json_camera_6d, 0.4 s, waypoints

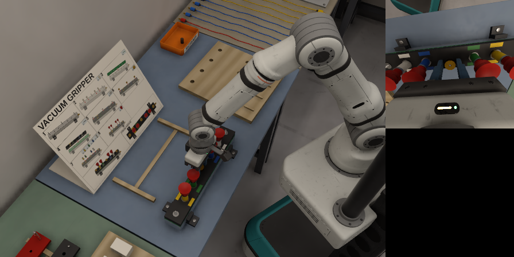R 24 121 1268, 0 59 81, -51 70 -51, 32. Base. Camera 1177, 0 -59 -81
{"arm": {"position": [0.024, 0.121, 1.268], "rotation": [0.862, 0.411, -0.296, -0.507, 0.698, -0.507], "gripper": 0.032}, "base": [0.000, 0.000, 0.000]}

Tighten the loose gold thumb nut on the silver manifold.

{"arm": {"position": [0.023, 0.121, 1.267], "rotation": [0.857, 0.418, -0.302, -0.516, 0.694, -0.503], "gripper": 0.021}, "base": [0.000, 0.000, 0.000]}
